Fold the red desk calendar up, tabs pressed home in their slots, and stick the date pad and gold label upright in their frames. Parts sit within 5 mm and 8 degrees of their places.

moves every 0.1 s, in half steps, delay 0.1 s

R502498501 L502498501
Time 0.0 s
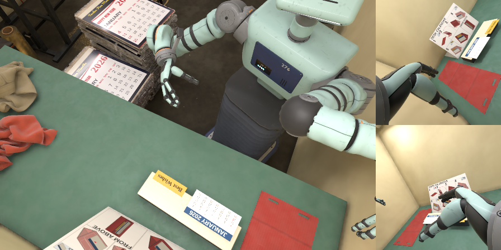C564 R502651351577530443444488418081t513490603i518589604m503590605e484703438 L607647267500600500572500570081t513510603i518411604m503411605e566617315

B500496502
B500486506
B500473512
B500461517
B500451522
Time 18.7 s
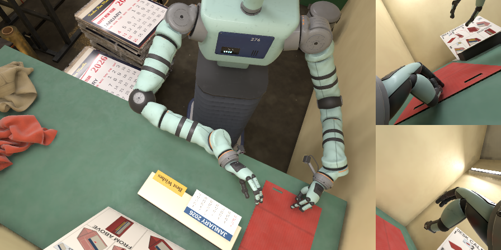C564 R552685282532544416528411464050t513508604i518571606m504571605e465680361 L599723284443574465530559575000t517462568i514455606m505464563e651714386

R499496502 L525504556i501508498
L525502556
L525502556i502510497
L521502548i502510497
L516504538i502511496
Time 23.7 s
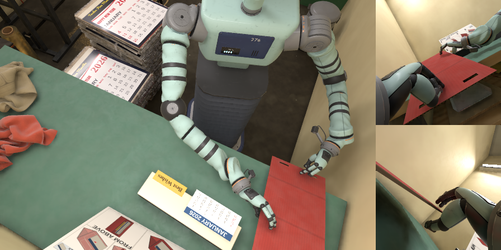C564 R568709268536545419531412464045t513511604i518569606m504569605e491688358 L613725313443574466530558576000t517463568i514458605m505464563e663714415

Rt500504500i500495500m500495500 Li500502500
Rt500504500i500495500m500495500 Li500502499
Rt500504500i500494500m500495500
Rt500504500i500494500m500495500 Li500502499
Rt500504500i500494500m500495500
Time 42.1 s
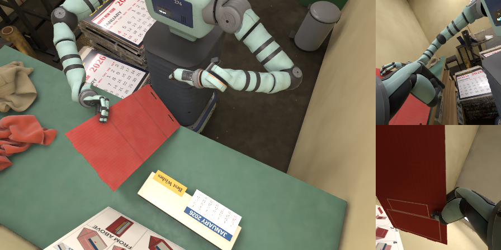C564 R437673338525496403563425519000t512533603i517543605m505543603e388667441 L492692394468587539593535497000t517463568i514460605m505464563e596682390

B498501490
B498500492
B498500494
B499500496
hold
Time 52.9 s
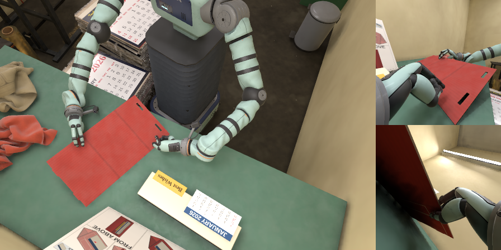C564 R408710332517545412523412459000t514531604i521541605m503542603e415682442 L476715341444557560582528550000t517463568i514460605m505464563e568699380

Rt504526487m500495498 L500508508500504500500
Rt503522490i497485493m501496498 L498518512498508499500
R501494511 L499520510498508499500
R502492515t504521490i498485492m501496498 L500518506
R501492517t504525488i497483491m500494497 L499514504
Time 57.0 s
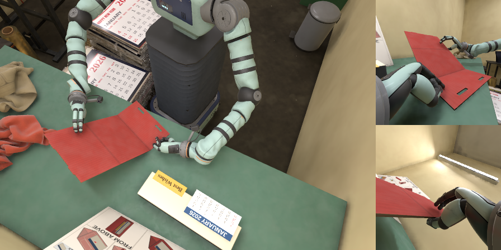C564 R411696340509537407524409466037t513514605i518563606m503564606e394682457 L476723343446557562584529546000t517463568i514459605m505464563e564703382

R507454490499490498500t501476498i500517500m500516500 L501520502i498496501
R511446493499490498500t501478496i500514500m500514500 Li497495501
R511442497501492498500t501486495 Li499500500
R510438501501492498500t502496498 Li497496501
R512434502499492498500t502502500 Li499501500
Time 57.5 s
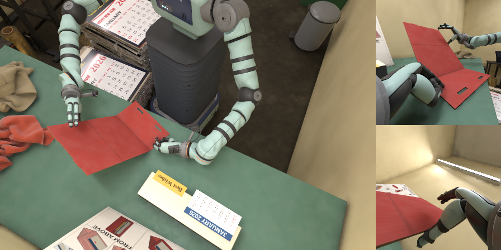C564 R413682338517536408525408469081t513482600i518585606m503585606e392673455 L476723343446557562584529546000t517463568i514458605m505464563e564703381

R517430507502490499500t503505502 Li499501500
R525430514510488501500t503507503 Li499501500
R537430522520488504500t501509504
R548432527527486506500t500510504 Li499501500
R555436531531484507500t502509503
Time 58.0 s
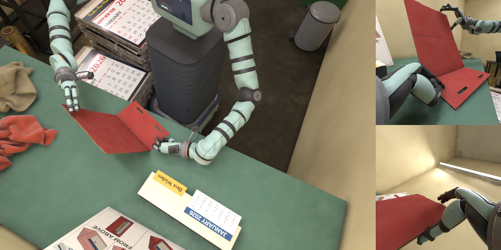C564 R421664343526545415530412463081t514486602i518585606m503586606e386659458 L476723343446557562584529546000t517463568i514460605m505464563e564703381

R559442533535486509500t504508502
R562454531542492515500
R565468528547498523500t501505501
R562482523548502527500t500504500
R557492519545506530500
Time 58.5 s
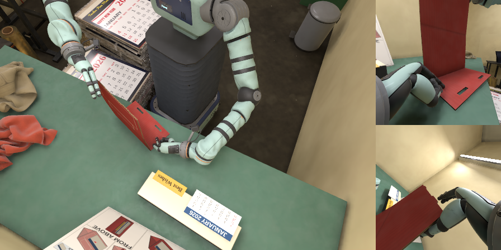C564 R437653352523576439545436437078t515495604i518585606m503586606e392621460 L476723343446557562584529546000t517463568i514460605m505464563e564703381

R556498523541502537500t499500500
R559506533537496543500t499500500e678412493
R566516543532488545500e642448501 Li499502499
R570526552529482542500e615468506
R569534556523484534500e584478513
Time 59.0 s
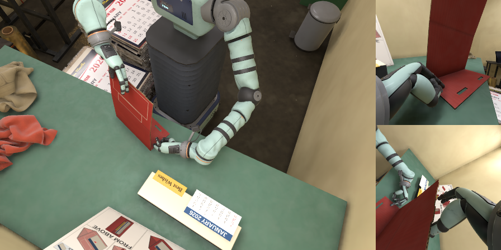C564 R453656362493594468563479425076t514497604i518585606m503586606e434590459 L476723343446557562584529546000t517463568i514459605m505464563e564702381

R569542561518490524500e556484517 Li499503499
R569544561511494514500e540486518
R566544560506498508500e537488517
R560548556505500504500t499497501
R555552552506500500500
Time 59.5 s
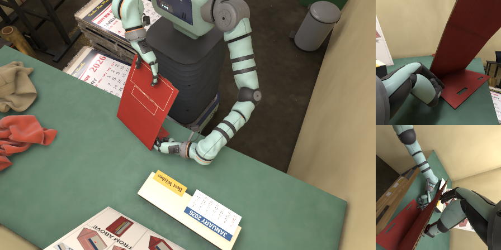C564 R471668380478595477570499428076t514496604i517585606m503586606e449585463 L476723343446557562584529546000t517463568i514459605m505464562e564703381

R547556546504504495500
R539556537501508490500i501501499
R518542522496520480500 Li500504498m500498501
R499526510490534472500 Li500505498m500497503
R485514502486540469500t502500500i500501500
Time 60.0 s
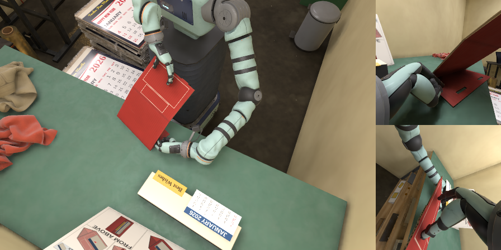C564 R481681390486596478560491421079t511493604i518585605m503586606e447588460 L476723343445556562583529547000t517463568i514457605m506465560e564703382

R480506498486542469500 Lm499496504
R478504497485542468500
R479506500485542468500t502500500 Li500506498m499497503
R479506502485542468500t502500500 Lm499497503
R478508504485542468500 Lm499498503
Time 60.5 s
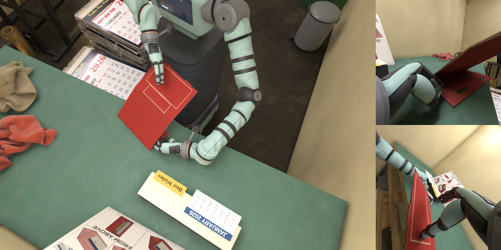C564 R477683390503595468519468407080t512493604i518586605m503586606e427597454 L476723343445556562583530547000t517463568i514458605m505463562e564703382

R475508505485540466500t502500500e457550477 Li500506498
R475508505485540466500e445568473
R475510505488540465500t502500500e442584472 Li500507497
R477510506489538461500e442590476 Li500508497
R479512508489538461500e421644478 Lm500500501
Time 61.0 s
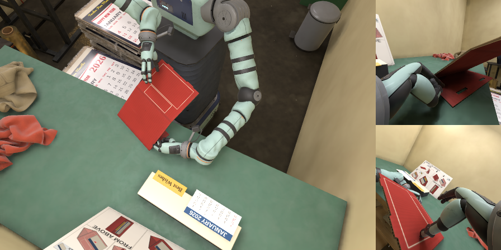C564 R472684391518586453472459414079t514494604i518586605m503586606e413612448 L476723343445556562583530547000t517463568i514458605m505462564e564703382

R481514509489536461500t500499500e410722487
R479514508489536461500e437766508
R479516508489538461500t499498499e485770529 Li501507497
R482518511489538461500e530744545
R486520512489538459500t497498498e560710556 Lm500500499
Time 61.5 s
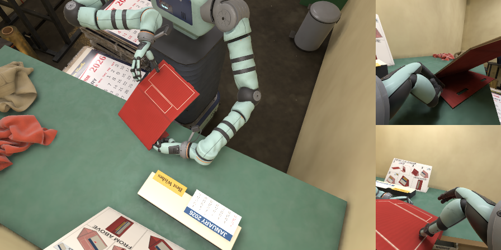C564 R467687394529573438431471433079t516494604i518586605m503586606e397668448 L476723343445556562583530547000t517463568i514459605m505462564e564703382

R488522513489538459500t497499499e578670559
R490524514489538459500t496501500e584634561 Lm500501499
R492526512492536458500t497504501e586608561 Lm500501499
R495528511494532458500t496505501e584588561 Lm500501499
R497532510494530457500t496504501e581572562 Lm500501499
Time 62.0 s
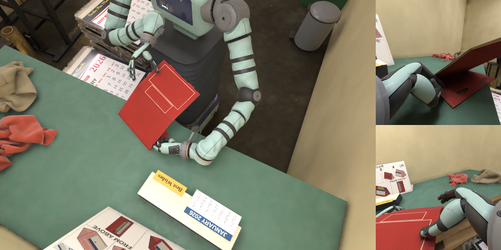C564 R463692397532556423407501462078t515495604i518586605m503586606e418711464 L476723343445556562583530547000t517463568i515459605m505463563e564703382

R500534508496526453500e580558562
R501538504500518452500t495502500e567546560
R502544501504508453500t495502500e555536559
R504544495507492462500t494503500e534524552 Lm501501499
R503540490509480471500e505512537
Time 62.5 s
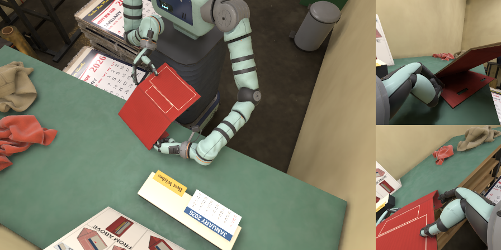C564 R463701398541541418412542477078t514495604i518586605m503586606e437726481 L476723343445556562583530547000t517463568i515459605m505463562e564703382

R500526492507484483500e492506520
Re494502506
R501504498500498500500 Lm499499501
hold
hold
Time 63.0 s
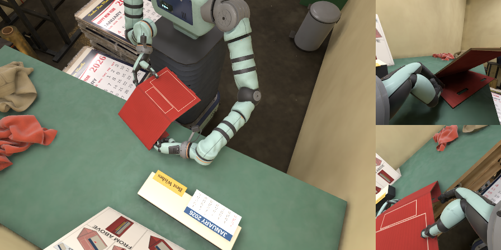C564 R464705398552539424420552471078t512495604i518586605m503586606e437728486 L476723343445556562583530547000t517463568i515459605m505464562e564703382

R504500499499496496500t498505502i500497500m500499500
R506502500500494492500t500503501i500494500m500496499 Li500506497
R508502500501494490500t501501500
R513500500502494488500t500499500i500495500m500495500
R513500500500494487500i500495500m500494500 Li500506497
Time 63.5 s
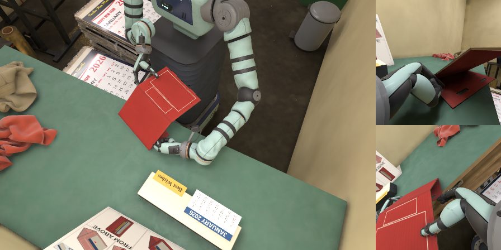C564 R465706398557535426424558469072t515496605i518580605m503582605e437728487 L476723343445556562583530547000t517463568i514459605m505463562e564703382

R513500500500494487500t498499500i500495500 Lm501500500
R512500502501494490500t498500500i500495500m500495500 Li500506497
R512498502501494490500t498500500i500495500m500495500 Li500505498
R510498501500494487500i500495500m500495500
R510498501500494487500t497500500i500495500m500495500 Li499504498
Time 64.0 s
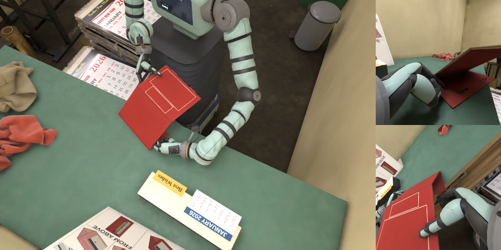C564 R469705398565528430434566465067t515493605i517572605m503574605e439729488 L476723343445556562583530547000t517463568i514459605m506463562e564703382

R510498501502494488500i500495500m500495500
R510496501502494488500i500495500m500495500 Li499503498
R510496501499494489500t498500500i500495500m500495500
R510496501499494489500i500495500m500495500 Li499503498
R508498502502494488500i500495500m500495500 Li499502499
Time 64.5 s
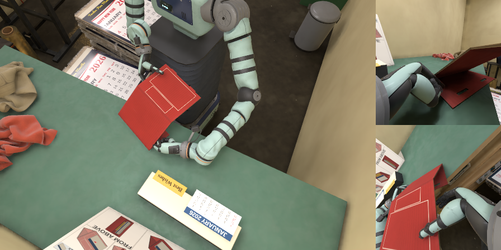C564 R472705399572521433444573462060t514493604i517564605m503566605e439729489 L476723343445556562583530547000t517463568i514459605m506463562e564703382

R508496502500494487500i500495500m500495500
R510496503500494487500i500495500m500495500
R508496502502494488500i500495500m500495500 Li498501499
R506496502i500495500m500495500
R504494501i500495500m500495500 Li498501499
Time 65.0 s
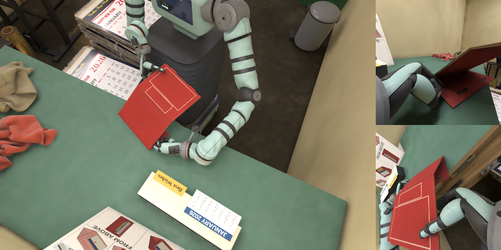C564 R474704400577513438455580460052t514493604i517556605m503558605e439729490 L476723343445556562583530547000t517463568i514459605m506463562e564703382

Ri500495500m500495500 Li498500499
Ri500495500m500495500 Li498500499
Ri500495500m500495500
Ri500495500m500495500 Li498500499
Ri500495500m500495500 Li498500499
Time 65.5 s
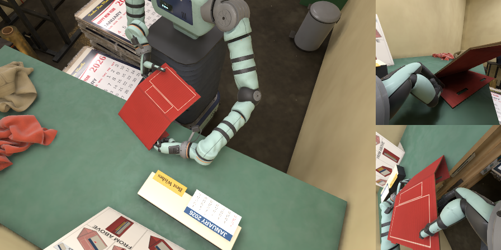C564 R475703400577513438455580460044t514493604i517549605m503551605e440729490 L476723343445556562583530547000t517463568i514459605m506463562e564703382

Ri500494500m500495500 Li498499499
Ri500495500m500495500
Rm500495500
Rt499509502i500494498m500498499 Li497499500
Rt499523503i499488494m500496497
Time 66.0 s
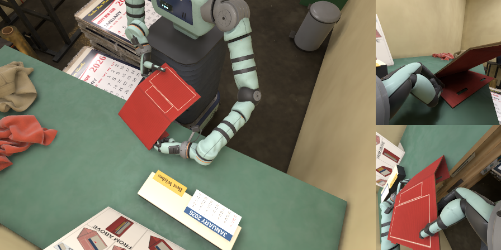C564 R475703400577513438455580460037t514493604i517542605m503543605e440729490 L476723343445556562583530547000t517463568i514458605m506463562e564703382

Rt500536500i498481489m501493494 Li497499500m499500500
Rt501536497i498484489m501493495
Ri499491494m500495497
Rt499522496i499490494 Li498500499
Rt500533486i497485490m500491499 Li498500499
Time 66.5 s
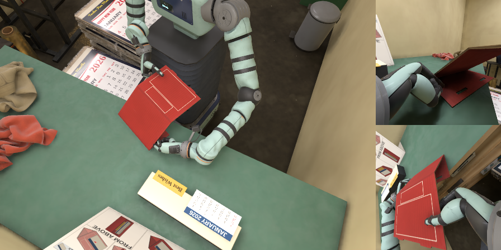C564 R475703400577513438455580460005t515516607i517531600m504535599e440729490 L476723343446556562584530546000t517463568i514457605m505463562e564703382

Rt500533485
R490502491497500503500i497483488
R475506478493500508500t497529488e474496496
R462508466490500512500e465494491 Li497499499
R457510462490500514500e465494491
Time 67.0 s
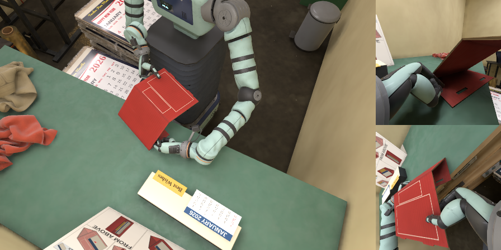C564 R472704397577513438452577457000t516519604i516531601m504527599e437729489 L476723343446557562584530546000t517463568i514457605m505463563e564703382

R456512459489502515500e464492493
R456510459487502515500e448486493
R455508461485500516500m501498498e437482494 Li497498500
R455510461487500517500e450484493
R455510461487500517500e466488494
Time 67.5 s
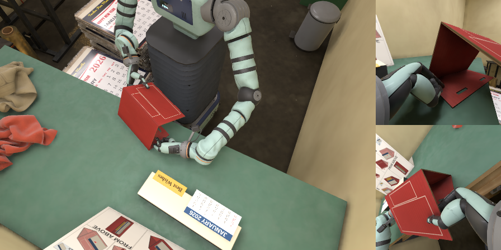C564 R460707387575516436442563448000t514519604i516530600m505528599e424726487 L476723343446557562584529546000t517463568i514458605m505463563e564703381

R457508462485502516500e474488496
R457508462485502516500e476488495
R459510464487500517500
R464512468487500517500m500496497
R472512477488502513500 Li497498500
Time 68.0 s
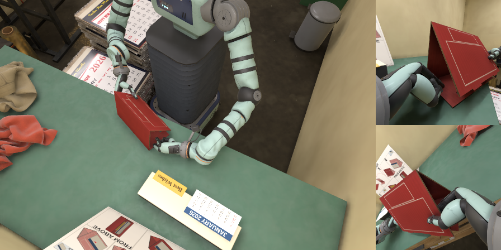C564 R449710377573519434434546441000t513519604i516529600m505529599e416722485 L476723343446557562584529546000t517463568i514458605m505463563e564702381

R481510486491502510500m501495496 Li497497500
R492506493 Li497497500
Li497497500
R498500499
Rt503529489m501493495
R500500500497500503500
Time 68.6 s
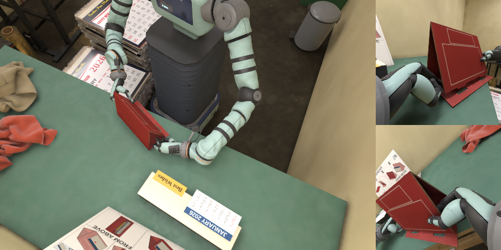C564 R446712374571519432431539439000t512519604i516529600m505529600e415721485 L476723343446557562584529546000t517463568i514457605m505463563e564702381

R502504501490498512500
R506508502490498514500 Li497497500
R507510504493500508500 Li497497500
R507510504 Li497497500
R507512504i498487490m501493494 Li497497500
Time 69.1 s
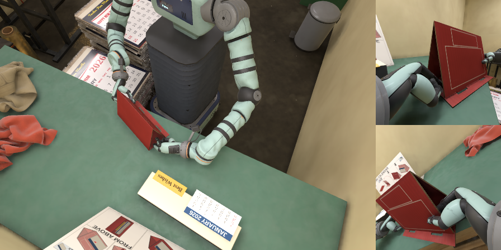C564 R447713375570520432429529436000t513519604i516528599m505529600e416722487 L476723343446557562584529546000t517463568i514457605m505463563e564702381

R508514507 Li497497500
R510516507
R511516505t501528490m501492493
Rt501531487i498488492m500498499
R504508501 Li497496500
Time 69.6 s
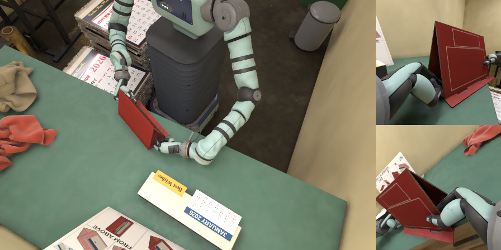C564 R448715376570519431429529436000t517520604i516529600m505530600e418724489 L476723343446557562584529546000t517463568i514458605m505463563e564702381

R499502496
R494498492t499529488i498487490m501495497
R492494491 Li497497500
R493492489
hold
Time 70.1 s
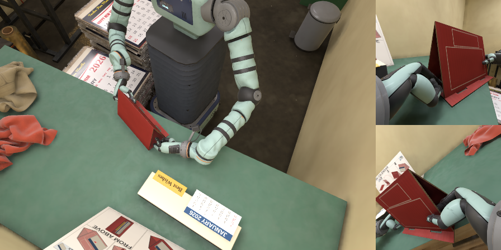C564 R447714375570520432429529436000t516521604i516530600m504531601e417723488 L476723343446557562584530546000t517463568i514456606m505463563e564703382

hold
hold
R499494498
R497492495 Li497498500
R495492494
R495494494t502529488i498487491m501494496 Li497499499
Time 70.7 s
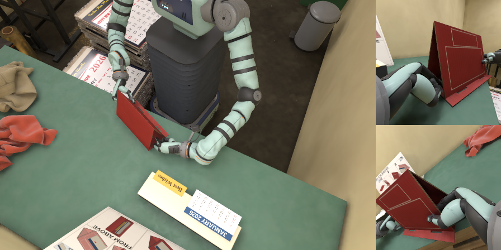C564 R447713375570520432429529436000t515521604i516530600m504531601e416723487 L476723343446557562584530546000t517463568i514456606m505463563e564702382

Li498499499
R499496498
Li498500499
Li498500499
L501516504i498500499
R500500500501502498500 L504504501
R501502502499502498500 L508490494i498501499
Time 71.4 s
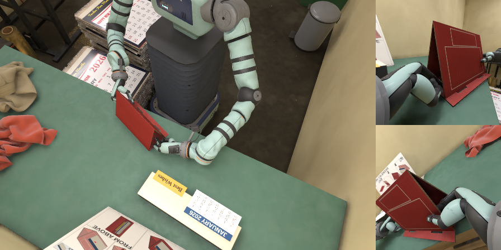C564 R446713374570520432429529436000t516521604i516530600m504531601e416722487 L476723343446557562584529546000t517463568i514456606m505463563e564702381

R503504505497504497500 L523482480
R502504507497504497500t503529488m501493495 L535476469498498499500
L536462469491494503500i499499500
L534446471481488507500
R501500504 L527436479474484511500i500499501
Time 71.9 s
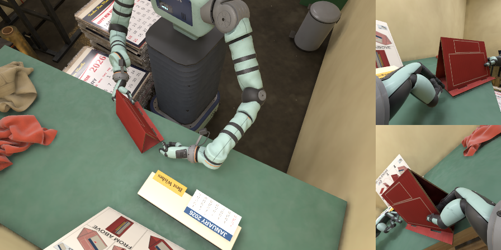C564 R446714374569517430428529437000t517521604i516530600m504530601e418724489 L483716335444560557582532547000t517463568i514460604m505463563e567699380

L526432489469480512500
L542434515469480512500i500499500
R499498504 L557438538469482512500e584496555
R491498508500494500500 L564444551472484510500i500501500
R483498514500488500500e446476507 L560452551476486510500
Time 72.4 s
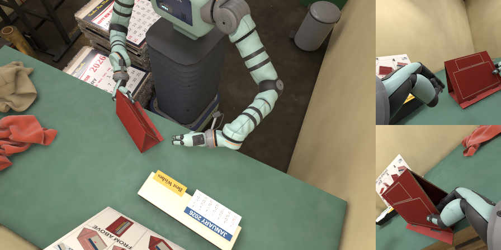C564 R446714375569517430429529436000t517521604i516530600m504530601e418724489 L495699337430566528569553549000t517463568i515459604m505463563e584696389

R478498516500486500500 L546462541483490509500
R478498516501484498500 L531474528489494507500
R481500515501484498500 L514486515495498503500
R481498515500486500500
R481498515500484500500
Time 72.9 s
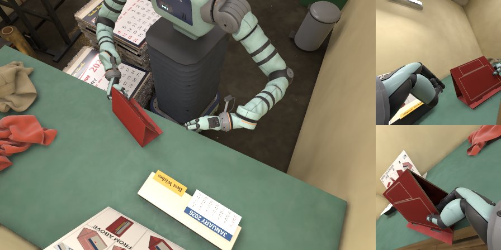C564 R441714379578517440438529427000t517521604i516530600m504530601e404717492 L504692344425565514563563546000t517463568i515460605m505463563e596697401

R481498515500486500500m501493494
R486498511
L501498504
hold
hold
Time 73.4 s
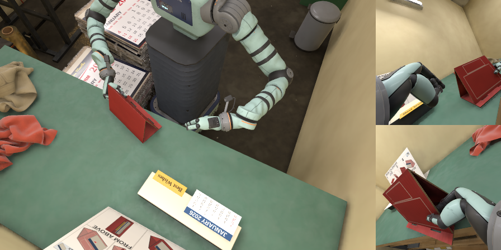C564 R438714381583517446444529423000t517521604i516530600m504530600e394710493 L504692344425565514563563546000t517463568i515460605m505463563e596697402

hold
hold
R500498500
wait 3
R494498498
R488498492501502502500
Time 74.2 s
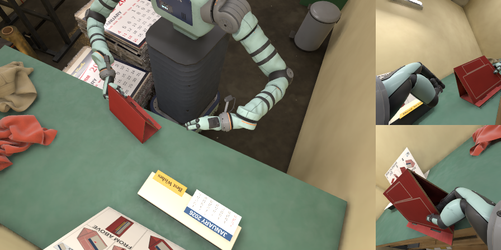C564 R438714380583517446444529423000t517521604i516530600m504530600e394710493 L504692344425565514563563546000t517463568i515460605m505463563e596697402

R486500492
R485500493501502502500
R490498497501502502500
hold
hold
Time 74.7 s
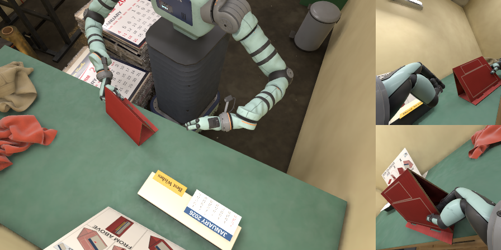C564 R435714378581520445442528424000t517521604i516530600m504530600e393708491 L504692344425565514563563546000t517463568i515460605m505463563e596697402

hold
Lt500500502i500497501
Lt500502514i499485503m500499509
Lt498516532i500473504m499492527
Lt496536533i502459499m498469539
Lt496544520i503467498m499450531
Rm501492494 Lt498531506i503479497m500456515
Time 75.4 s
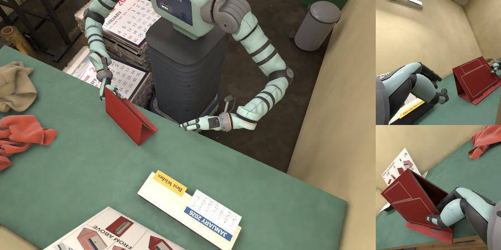C564 R435714378581520445442528424000t517521604i516530600m504530600e394708491 L504692344425565514563563546035t514485603i515428608m503446598e596697402

Lt499516499i502488497m500477502
Lt500507498m500491499
Lt500504499
hold
hold
R505498506500494500500
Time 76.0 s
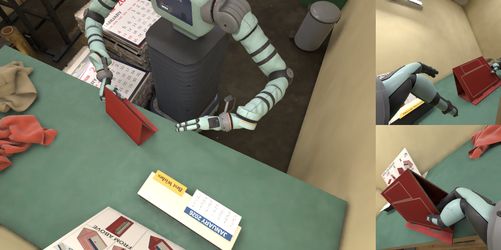C564 R435714378581520445442528424000t517521604i516530600m504530601e394708491 L504692344425565514563563546081t513511603i517411604m503411605e596697402

R508498507500488500500
R508498507501484498500
R510496509502484499500t501528489m501492493
R510496509502484501500 L499496502
R508496509500486500500
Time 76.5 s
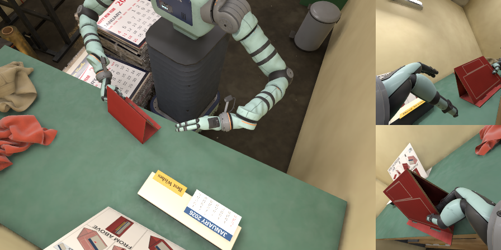C564 R438714380587519454450529418000t517521604i516530600m504530601e388702489 L504692344425565514563563546081t513511603i517411604m503411605e596697402

R503498505501492498500
R501498504
hold
hold
Rt501526491i498489493 Lt500497501i500503501m500503500
